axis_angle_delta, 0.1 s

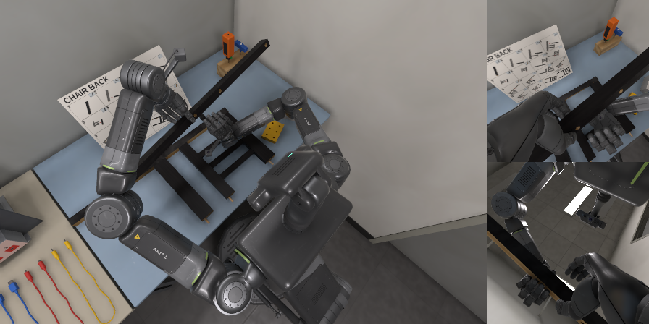R 461 -58 308, 54 29 79, -84 18 51, 51, tips 15 14 124, 21 80 125, 4 80 125, -12 80 121, -28 82 109. L 480 -19 333, -50 -29 -82, -87 14 48, 25, tips 12 -26 124, 20 -67 126, 4 -65 125, -13 -63 121, -28 -60 109. Base. Camera 86 202 930, 25 -35 -90, -71 -70 7

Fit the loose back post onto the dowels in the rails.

right position: 0.4 -2.5 -1.2; rotation: 0.03 0.99 -0.17 8.9; gripper: 5.0; thumb: 0.0 0.0 0.0; index: 0.0 0.0 0.0; middle: 0.0 0.0 0.0; ring: 0.0 0.0 0.0; little: 0.0 0.0 0.0
left position: 0.0 0.0 0.1; gripper: 1.0; thumb: 0.7 -4.2 -1.9; index: 0.0 2.7 -1.1; middle: 0.1 1.0 -0.3; ring: 0.0 0.4 -0.1; little: 0.1 0.1 0.0
